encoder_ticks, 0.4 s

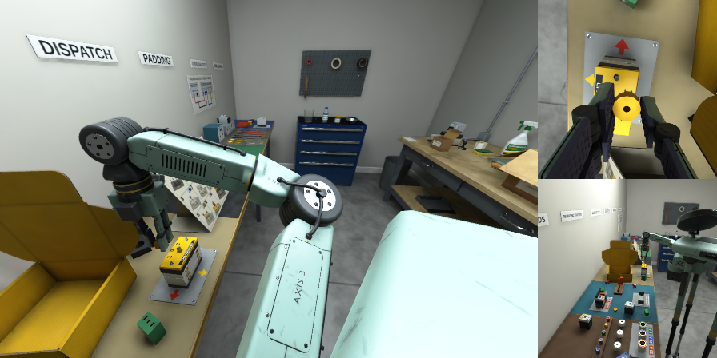R joints 76 107 -65 109 116 -106 -92, 619 -126 179, 0 1 -100, 74 67 0, 24. Torso joints 620. Base. Camera 215 -69 525, 57 -65 -50, -75 -66 0
2917,3270,1304,3287,3364,841,1000,24,620,0,0,2048

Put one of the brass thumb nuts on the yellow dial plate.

2942,3257,1230,3209,3302,873,615,20,619,0,0,2048
